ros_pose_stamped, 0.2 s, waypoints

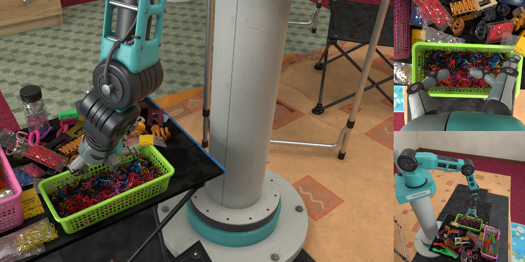R 371 -254 101, -33 -36 -87, -78 62 4, 33, tips 0 -24 108, 19 82 112, 0 23 109, -19 86 109. Camera 990 82 714, -77 -16 -61, -22 98 2
pose: {position: {x: 0.3707, y: -0.2543, z: 0.1009}, orientation: {x: 0.427, y: -0.868, z: 0.092, w: 0.236}}
gripper: {position: 0.0328}
thumb: {thumb_x: 0.0000, thumb_y: -0.0241, thumb_z: 0.1080}
index: {index_x: 0.0193, index_y: 0.0821, index_z: 0.1120}
middle: {middle_x: 0.0000, middle_y: 0.0235, middle_z: 0.1093}
ring: {ring_x: -0.0193, ring_y: 0.0860, ring_z: 0.1086}

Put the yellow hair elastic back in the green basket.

pose: {position: {x: 0.3659, y: -0.2513, z: 0.1479}, orientation: {x: 0.426, y: -0.868, z: 0.091, w: 0.237}}
gripper: {position: 0.0458}
thumb: {thumb_x: 0.0000, thumb_y: -0.0312, thumb_z: 0.1085}
index: {index_x: 0.0193, index_y: 0.0853, index_z: 0.1090}
middle: {middle_x: 0.0000, middle_y: 0.0295, middle_z: 0.1092}
ring: {ring_x: -0.0193, ring_y: 0.0857, ring_z: 0.1090}
